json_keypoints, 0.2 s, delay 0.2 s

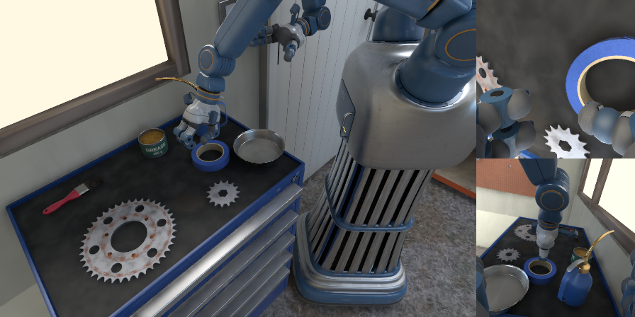R 413 -51 247, 69 72 -7, 72 -68 12, 115, tips 0 -72 116, 15 70 117, -15 70 117. L 619 184 91, 32 33 -89, -61 -65 -45, 34, tips 0 29 108, 15 -27 109, -15 -27 109. Camera 453 798 618, 7 -72 -70, -100 -4 -5
{"right": {"points": [330.0, -137.8, 254.9, 364.1, -5.6, 238.3, 461.4, -97.1, 254.7], "thumb": [0.0, -71.6, 115.8], "index": [15.3, 70.4, 117.4], "middle": [-15.3, 70.4, 117.4]}, "left": {"points": [581.5, 145.1, 198.0, 603.1, 167.0, 79.0, 635.8, 201.7, 103.3], "thumb": [0.0, 29.0, 107.6], "index": [15.2, -27.2, 109.3], "middle": [-15.2, -27.2, 109.3]}}

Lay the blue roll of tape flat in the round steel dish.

{"right": {"points": [330.1, -137.8, 255.0, 364.1, -5.6, 238.4, 461.4, -97.0, 254.9]}, "left": {"points": [574.3, 131.6, 191.2, 590.9, 157.7, 72.1, 616.0, 198.4, 96.7], "thumb": [0.0, 28.9, 108.0], "index": [15.2, -27.4, 109.4], "middle": [-15.2, -27.4, 109.4]}}
